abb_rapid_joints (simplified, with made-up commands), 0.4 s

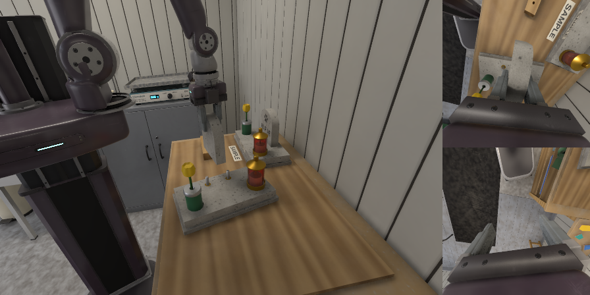R joints -24 7 5 124 0 44 24, 344 -56 348, 0 0 -100, 0 100 0, 94. L joints 79 0 41 119 1 19 -89, 115 448 224, 0 0 -100, 15 99 0, 34. Torso joints 834. Base. Camera 635 205 460, -78 41 -48, 50 87 -7
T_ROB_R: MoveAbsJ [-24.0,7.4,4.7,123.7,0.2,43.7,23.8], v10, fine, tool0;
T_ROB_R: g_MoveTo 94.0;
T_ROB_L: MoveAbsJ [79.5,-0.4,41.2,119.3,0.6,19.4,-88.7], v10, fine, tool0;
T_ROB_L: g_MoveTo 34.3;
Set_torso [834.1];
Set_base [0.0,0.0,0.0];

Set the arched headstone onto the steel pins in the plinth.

T_ROB_R: MoveAbsJ [-23.9,7.4,4.8,123.8,0.2,43.6,23.8], v10, fine, tool0;
T_ROB_L: MoveAbsJ [76.0,-1.6,40.2,120.0,0.4,20.7,-102.5], v50, fine, tool0;
T_ROB_L: g_MoveTo 24.1;
Set_base [-0.1,0.0,0.0];
